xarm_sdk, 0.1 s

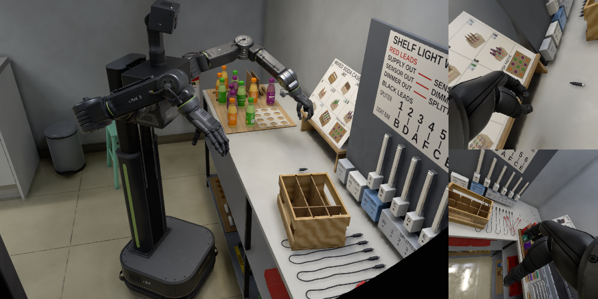R 499 -438 1253, 0 0 -100, 100 -1 0, 81, tips 13 -10 103, 18 89 104, 3 90 105, -11 90 102, -24 88 86. L 598 335 999, 1 -1 -100, -100 1 -1, 14, tips 12 -26 105, 20 -52 106, 6 -53 106, -8 -34 55, -18 -33 50. Base. Camera 912 -1259 1806, -35 78 -52, 91 41 -1
right.set_servo_cartesian([498.8, -438.5, 1253.4, -179.9, 0.1, 89.6])
right.set_gripper_position(850)
right.move_thumb(12.6, -10.4, 103.3)
right.move_index(17.7, 89.0, 104.3)
right.move_middle(3.3, 89.6, 105.3)
right.move_ring(-10.5, 89.9, 102.2)
right.move_little(-23.6, 87.9, 85.8)
left.set_servo_cartesian([598.4, 334.7, 998.7, -179.6, -0.3, -90.5])
left.set_gripper_position(145)
left.move_thumb(12.1, -26.2, 105.1)
left.move_index(19.7, -52.3, 105.7)
left.move_middle(5.9, -52.7, 105.7)
left.move_ring(-8.1, -33.8, 55.3)
left.move_little(-18.2, -32.6, 49.7)
base.move(0.0, 0.0, 0.0)

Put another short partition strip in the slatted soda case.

right.set_servo_cartesian([498.5, -440.3, 1252.7, -179.9, -0.1, 89.6])
right.move_thumb(12.5, -10.3, 103.3)
left.set_servo_cartesian([598.1, 333.1, 999.4, -179.6, -0.2, -90.5])
left.set_gripper_position(147)
left.move_thumb(12.1, -26.0, 105.1)
left.move_index(19.7, -52.4, 105.7)
left.move_middle(5.8, -52.7, 105.7)
left.move_ring(-8.1, -33.9, 54.7)
left.move_little(-17.5, -32.5, 50.5)
base.move(-23.5, 29.0, 3.9)
